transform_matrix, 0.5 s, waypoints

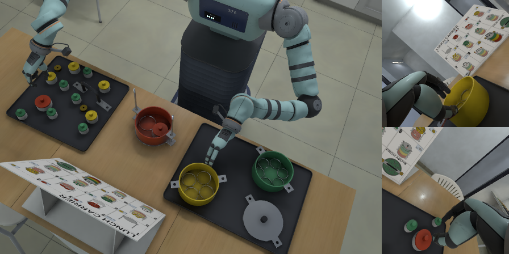R 650 -451 163, 0 1 -100, 94 -34 -1, 16, tips 13 19 105, 13 60 106, 6 36 62. L 629 170 91, 51 -4 -86, -85 7 -52, 26, tips 13 -20 104, 18 -59 105, 3 -59 105. Base. Camera 1118 222 1125, -48 -13 -87, -40 91 8
right matrix: 0.342 0.940 -0.003 0.650 0.940 -0.342 0.009 -0.451 0.007 -0.005 -1.000 0.163; gripper: 0.016; thumb: 0.013 0.019 0.105; index: 0.013 0.060 0.106; middle: 0.006 0.036 0.062
left matrix: -0.082 -0.854 0.514 0.629 -0.997 0.072 -0.040 0.170 -0.003 -0.516 -0.857 0.091; gripper: 0.026; thumb: 0.013 -0.020 0.104; index: 0.018 -0.059 0.105; middle: 0.003 -0.059 0.105
base: 0.000 0.000 0.000

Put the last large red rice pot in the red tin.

right matrix: 0.350 0.937 0.001 0.655 0.937 -0.350 0.003 -0.483 0.003 0.000 -1.000 0.083; gripper: 0.017; thumb: 0.012 0.019 0.105
left gripper: 0.027
